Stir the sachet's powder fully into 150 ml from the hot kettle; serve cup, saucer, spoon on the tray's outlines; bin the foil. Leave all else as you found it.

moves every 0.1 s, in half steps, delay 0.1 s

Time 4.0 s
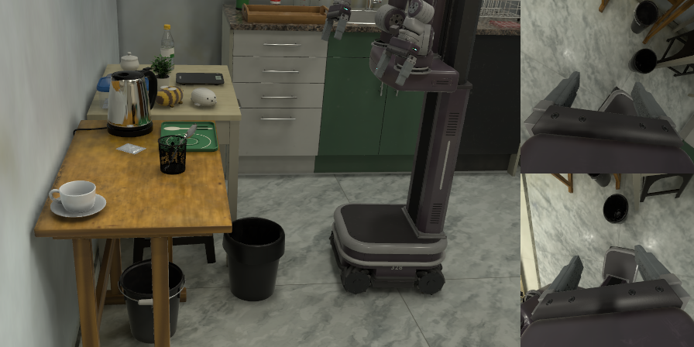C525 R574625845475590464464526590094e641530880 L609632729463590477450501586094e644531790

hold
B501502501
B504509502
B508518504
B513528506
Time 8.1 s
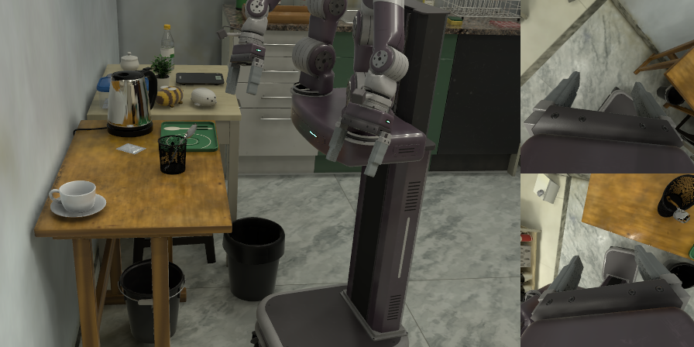C525 R490625649485590459443526578094e548530703 L553632545470590469430501571094e573531616

B542539509
B538535508
B533530507
B528525505
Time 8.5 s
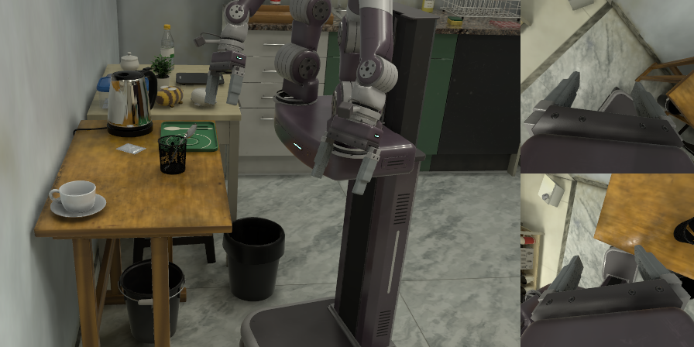C525 R478625627486590459441526576094e535530681 L544632524470590468428501570094e562531595

B522520504
B517516503
B511510503
hold
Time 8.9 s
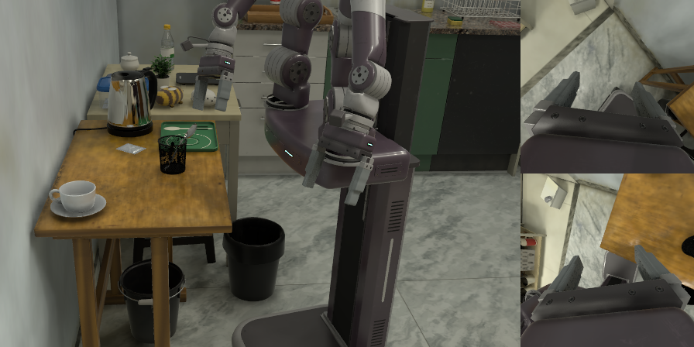C525 R473625615486590458440526576094e528530668 L539632514471590468427501569094e556531583

hold
hold
hold
hold
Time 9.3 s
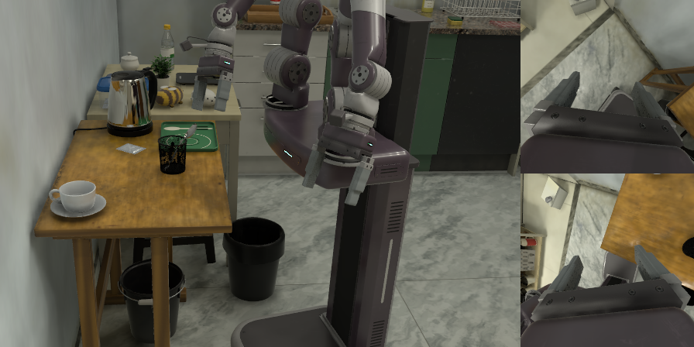C525 R473625615486590458440526576094e527530667 L539632514471590467427501569094e555531582

hold
hold
hold
R486492522502492500491
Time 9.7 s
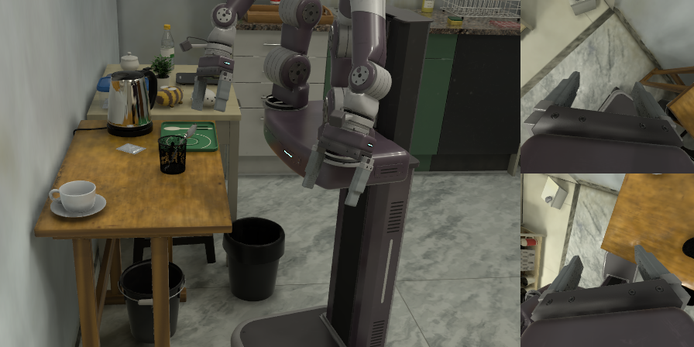C525 R473625615486590458440526576094e527530667 L539632513471590468427501569094e555531582

R470488543506482503500
R458500561511464506500
R450514570517448509500
R442528583519440510500
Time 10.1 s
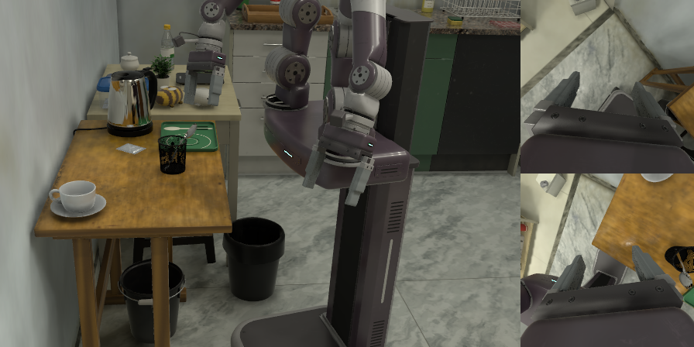C525 R465625626492592462422519560085e521530665 L539632513471590468427501569094e555531582

R436534592518438511500
R434540596518442511500
R433542598518446511500
R433544598519448510500
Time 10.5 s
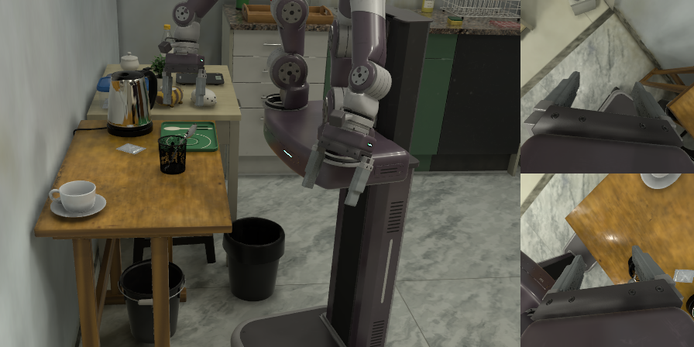C525 R450633646499596471403506523085e503533665 L539632513471590468427501569094e555531582

R431546597517450509500
R431548597516450511500
R431550597516450511500
R434550596516450511500
